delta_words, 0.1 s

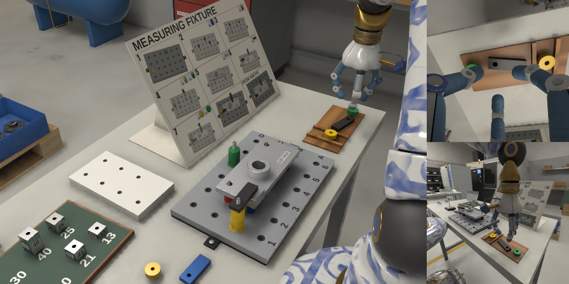R 339 513 869, -1 100 0, -97 -1 -26, 43, tips 0 -29 146, 26 14 147, -26 15 146. Base. Camera 593, 0 60 80, 100 1 0

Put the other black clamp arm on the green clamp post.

R down 4 near 1 cw 17 open 1t500500500i500500500m500500500 B500500500
